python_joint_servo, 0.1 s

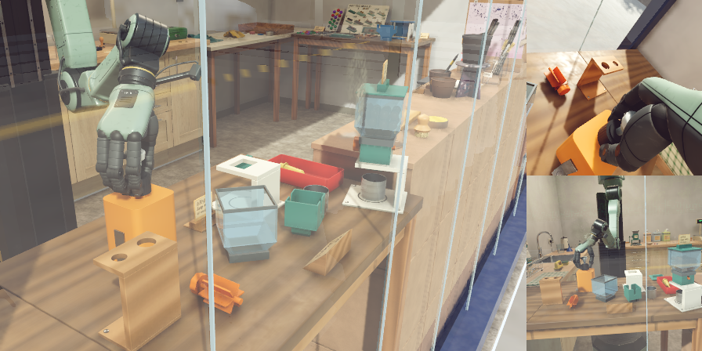R joints 27 8 114 -28 -95 41, 487 -298 148, 0 0 -100, 22 -98 0, 35, tips 20 29 148, 27 83 150, 5 83 150, -16 76 145. Torso joints 821. Camera 1003 -984 490, -35 86 -37, 92 38 1
arm.servo_j([0.467, 0.139, 1.992, -0.487, -1.667, 0.717])
arm.gripper.move(0.035)
arm.move_thumb(0.020, 0.029, 0.148)
arm.move_index(0.027, 0.083, 0.150)
arm.move_middle(0.005, 0.083, 0.150)
arm.move_ring(-0.016, 0.076, 0.145)
torso.move(0.821)

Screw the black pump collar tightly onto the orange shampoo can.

arm.servo_j([0.412, 0.214, 1.896, -0.634, -1.827, 1.006])
arm.gripper.move(0.020)
arm.move_thumb(0.021, 0.047, 0.144)
arm.move_index(0.027, 0.069, 0.147)
arm.move_middle(0.005, 0.077, 0.148)
arm.move_ring(-0.016, 0.076, 0.146)
